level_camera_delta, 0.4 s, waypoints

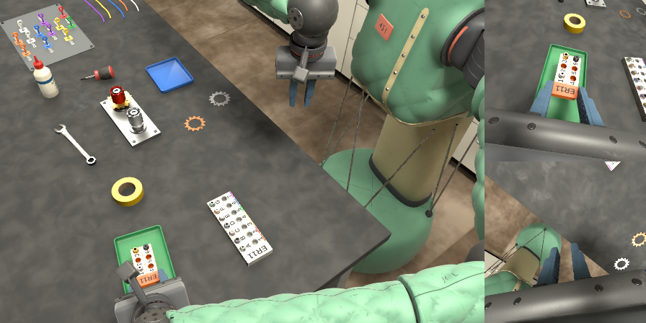R 123 631 681, 0 100 0, -100 0 0, 20. L -168 756 335, -27 65 71, 94 0 35, 39. Camera 1672, 0 78 63, 100 0 0

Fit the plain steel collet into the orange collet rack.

R500500500 L498523499500500500462
